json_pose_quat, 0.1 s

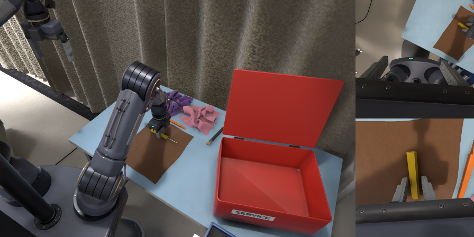R 448 -295 17, 0 0 -100, 93 -37 0, 28. L 374 49 450, 0 0 -100, 0 -100 0, 110. Base. Camera -248 -506 868, 69 13 -72, 18 -98 0
{"right": {"position": [0.448, -0.295, 0.017], "rotation": [0.002, 0.829, 0.560, 0.000], "gripper": 0.028}, "left": {"position": [0.374, 0.049, 0.450], "rotation": [0.000, -1.000, 0.000, 0.001], "gripper": 0.110}, "base": [0.000, 0.000, 0.000]}

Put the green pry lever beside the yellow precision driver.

{"right": {"position": [0.448, -0.295, 0.020]}, "left": {"position": [0.374, 0.048, 0.450]}}
